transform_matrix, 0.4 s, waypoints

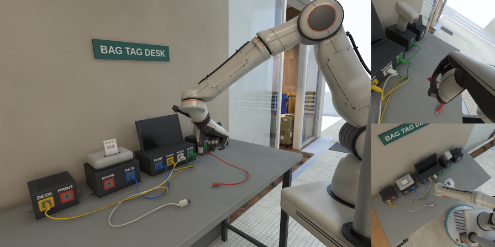R 457 341 946, 15 8 -99, 47 -88 0, 0, tips 23 56 153, 26 80 156, 9 64 89, -15 61 79, -31 60 72. Base. Camera -337 626 1268, 95 -23 -20, -25 -97 -5
matrix: 0.872 0.466 0.151 0.457 0.459 -0.885 0.083 0.341 0.172 -0.003 -0.985 0.946; gripper: 0.000; thumb: 0.023 0.056 0.153; index: 0.026 0.080 0.156; middle: 0.009 0.064 0.089; ring: -0.015 0.061 0.079; little: -0.031 0.060 0.072
base: 0.000 0.000 0.000

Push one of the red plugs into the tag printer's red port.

matrix: 0.909 0.385 0.157 0.461 0.379 -0.923 0.068 0.342 0.171 -0.003 -0.985 0.950; thumb: 0.028 0.080 0.138; index: 0.031 0.056 0.141; ring: -0.015 0.062 0.079; little: -0.030 0.060 0.072
